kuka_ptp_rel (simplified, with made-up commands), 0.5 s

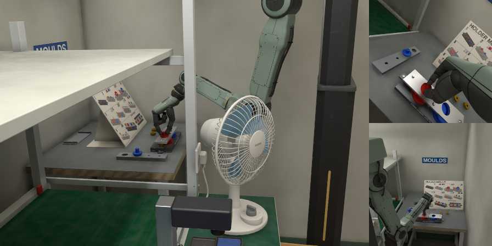R joints 17 7 104 24 -83 -35, 584 -55 872, -2 4 -100, 93 37 -1, 3, tips 20 40 148, 22 70 150, 8 54 75, -13 51 67. Torso joints 697. Base. Camera -59 1437 1371, 33 -90 -27, -94 -33 -3

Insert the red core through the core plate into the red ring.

PTP_REL {A1 0.63, A2 -0.70, A3 0.41, A4 1.14, A5 0.92, A6 -0.74}
GRIP(0.0)
SET_ring({ring_x 0.0, ring_y 1.0, ring_z 0.1})
